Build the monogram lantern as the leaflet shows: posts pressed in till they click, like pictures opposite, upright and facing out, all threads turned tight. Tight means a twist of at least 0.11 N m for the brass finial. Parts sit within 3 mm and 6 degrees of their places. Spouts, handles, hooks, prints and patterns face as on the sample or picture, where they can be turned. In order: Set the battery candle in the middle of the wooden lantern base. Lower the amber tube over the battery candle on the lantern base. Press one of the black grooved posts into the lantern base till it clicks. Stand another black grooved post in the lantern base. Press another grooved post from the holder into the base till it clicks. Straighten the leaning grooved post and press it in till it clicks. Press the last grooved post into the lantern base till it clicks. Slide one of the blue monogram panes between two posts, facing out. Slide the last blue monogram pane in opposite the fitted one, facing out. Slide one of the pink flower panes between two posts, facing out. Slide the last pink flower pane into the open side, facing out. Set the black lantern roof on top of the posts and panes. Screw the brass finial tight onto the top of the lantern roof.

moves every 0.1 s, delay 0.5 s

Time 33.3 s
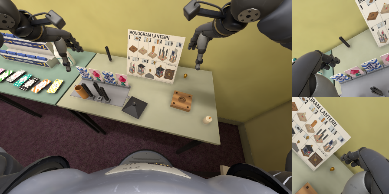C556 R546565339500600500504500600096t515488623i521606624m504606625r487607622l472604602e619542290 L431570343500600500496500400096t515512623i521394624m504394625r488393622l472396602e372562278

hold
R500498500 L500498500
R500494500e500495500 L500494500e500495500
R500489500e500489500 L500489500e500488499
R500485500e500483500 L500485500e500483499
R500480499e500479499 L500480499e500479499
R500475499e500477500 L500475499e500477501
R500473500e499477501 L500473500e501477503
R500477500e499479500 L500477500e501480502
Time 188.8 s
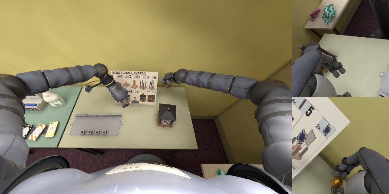C556 R538649375500600500481500598015t514528625i524557626m506560626r491540559l479540554e600574302 L463645335501600500420500559040t515480624i524426626m506426625r490460566l479461559e393568303

R500479493499486500500t502512497m500495498
R500490491500483500500r500502499
R499498491500481500500i498493498
R499501491500481500500
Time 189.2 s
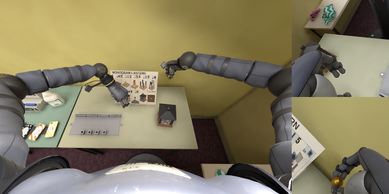C556 R538624375500600500480499598015t514529624i524558626m506560625r490541557l479541552e605561302 L463645335501600500420500559040t515480624i524426626m506426625r490460566l479461559e393568303

R499502491500481501500
R500503490500481501500
R500503490500482500500e504501496
R500503490500481500500e502500498
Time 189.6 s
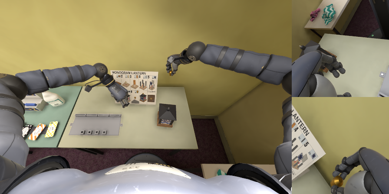C556 R538616372500600500459500591015t514528625i525557626m506560625r490542556l478542551e610555299 L463645335501600500420500559040t515480624i524426626m506426625r490460566l479461559e393568303

R500503491500481500500
R499504491500481500500
R499503491500481500500
R500503490500481500500
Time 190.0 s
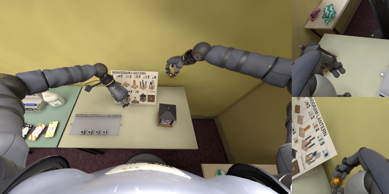C556 R538617368499600500435500576015t515528625i524558626m506560625r490543556l478542551e612556297 L463645335501600500420500559040t515480624i524426626m506426625r490460566l479461559e393568303

R500502490500481500500
R499503490500481500500
R499503491500481500500
R499503490500481500500
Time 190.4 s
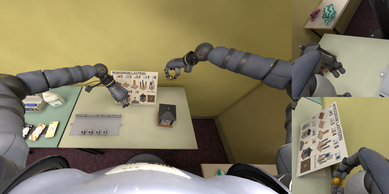C556 R537620363499600499414500551015t515528625i524558626m506560625r490543556l478542551e613559296 L463646335500600500420500559040t515480624i524426626m506426625r490460566l479461559e393568303

R499502491500481500500
R499502491500481500500e494501505
R500503490500482500500
R500503490500482500500
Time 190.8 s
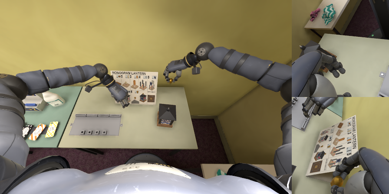C556 R537621359499600500404500528015t515528625i524558626m506560625r490543556l478542551e612562296 L463646335500600500420500559040t515480624i524426626m506426625r490460566l479461559e393568303

R499503490500481500500
R499503491500481500500
R499503491500481500500
R500503491500481500500
